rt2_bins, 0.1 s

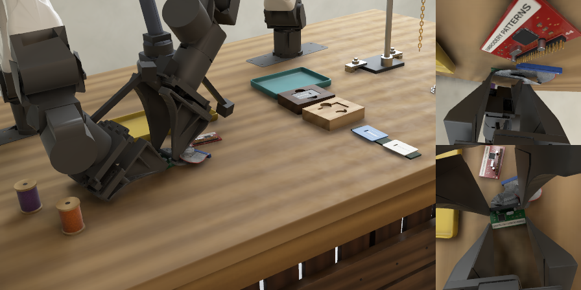R 345 -203 874, -8 57 -82, 99 14 0, 54. L 340 -170 878, 13 -71 -69, 99 17 1, 47. Camera 1060 -512 1265, -77 46 -44, 55 83 -8

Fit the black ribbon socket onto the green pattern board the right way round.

0 128 129 129 129 128 128 84 128 129 129 130 129 128 105
